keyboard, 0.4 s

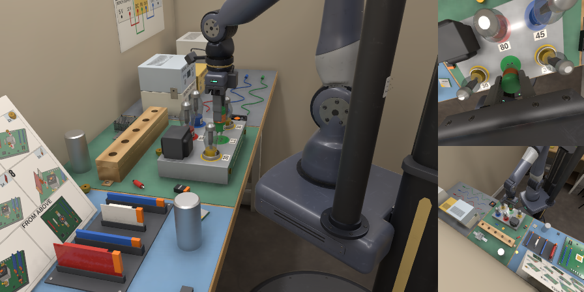R -5 386 889, -2 100 0, 23 0 97, 31. Base. Camera 517, -1 48 88, 100 2 0

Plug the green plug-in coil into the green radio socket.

> a1 f8 l1 x31
